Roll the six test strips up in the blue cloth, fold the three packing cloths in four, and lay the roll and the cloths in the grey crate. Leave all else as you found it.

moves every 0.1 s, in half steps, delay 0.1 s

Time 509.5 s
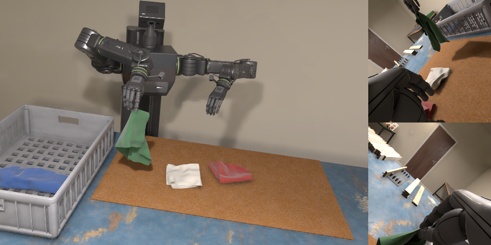C524 R471625552497594466492465406000t513533605i517543606m502538605r490539602l477540592e409590631 L544654636492598485541517590040t513487604i518434605m503435605r489434602l477432592e590627729

hold
hold
hold
hold
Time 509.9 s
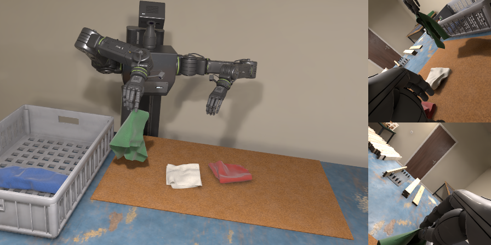C524 R471625552497594466492466406000t513533605i517543606m502538605r490539602l477540592e409590630 L544654636492598485541517590040t513487604i518434605m503435605r489434602l477432592e590627729

hold
hold
hold
hold
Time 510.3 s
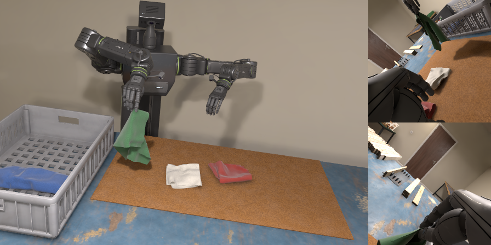C524 R471625552497594466492466406000t513533605i517543606m502538605r490539602l477540592e409590630 L544654636492598485541517590040t513487604i518434605m503435605r489434602l477432592e590627729

hold
hold
hold
hold
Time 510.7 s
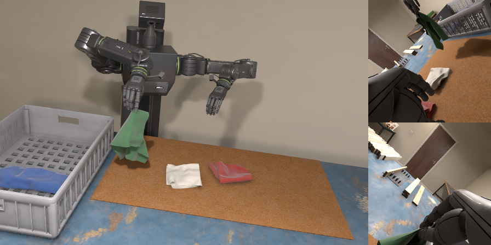C524 R471625552497594466492466406000t513533605i517543606m502538605r490539602l477540592e409590630 L544654636492598485541517590040t513487604i518434605m503435605r489434602l477432592e590627729

hold
hold
hold
hold
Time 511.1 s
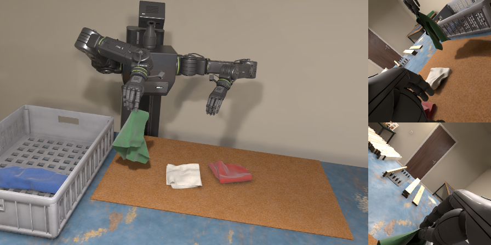C524 R471625552497594466492466406000t513533605i517543606m502538605r490539602l477540592e409590630 L544654636492598485541517590040t513487604i518434605m503435605r489434602l477432592e590627729

hold
hold
hold
hold
